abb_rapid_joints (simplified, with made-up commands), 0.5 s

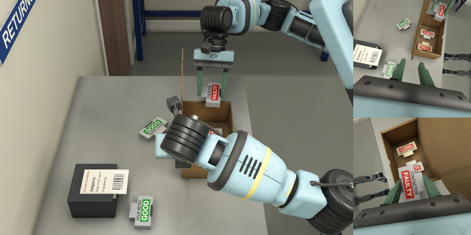R joints 135 35 -77 85 113 -84 -30, 578 -107 130, 5 49 -87, 99 -11 0, 55. L joints 145 25 -88 41 -52 97 -64, 662 194 207, 3 -58 -81, -100 -2 -2, 34. Torso joints 293. Base. Camera 660 844 935, 1 -72 -69, -100 -1 -1
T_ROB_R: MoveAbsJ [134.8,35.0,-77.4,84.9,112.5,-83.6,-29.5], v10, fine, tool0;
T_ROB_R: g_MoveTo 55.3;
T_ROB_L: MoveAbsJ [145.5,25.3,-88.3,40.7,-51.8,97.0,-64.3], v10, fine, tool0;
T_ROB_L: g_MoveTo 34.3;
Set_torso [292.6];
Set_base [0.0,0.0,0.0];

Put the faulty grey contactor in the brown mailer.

T_ROB_R: MoveAbsJ [127.6,27.5,-79.5,83.1,108.0,-76.6,-33.3], v200, fine, tool0;
T_ROB_R: g_MoveTo 49.4;
T_ROB_L: MoveAbsJ [145.4,25.5,-88.3,41.3,-51.8,96.8,-64.1], v10, fine, tool0;
Set_torso [294.3];
